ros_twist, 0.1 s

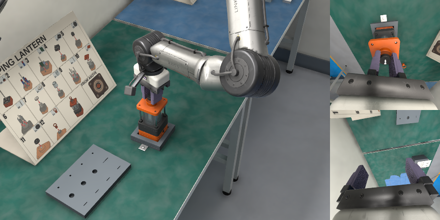R 576 -150 389, 0 0 -100, 0 100 0, 94. L 186 96 170, 0 0 -100, -28 -96 0, 24. Base. Camera 1008 584 1046, -63 -34 -70, -47 88 -1

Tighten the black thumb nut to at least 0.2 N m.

right_twist: {linear: {x: 0.000, y: 0.000, z: 0.000}, angular: {x: 0.00, y: 0.00, z: 0.00}}
right_gripper: {position: 0.094}
left_twist: {linear: {x: 0.000, y: 0.000, z: 0.000}, angular: {x: 0.01, y: 0.04, z: -2.05}}
left_gripper: {position: 0.000}
cmd_vel: {linear: {x: 0.000, y: 0.000}, angular: {z: 0.00}}
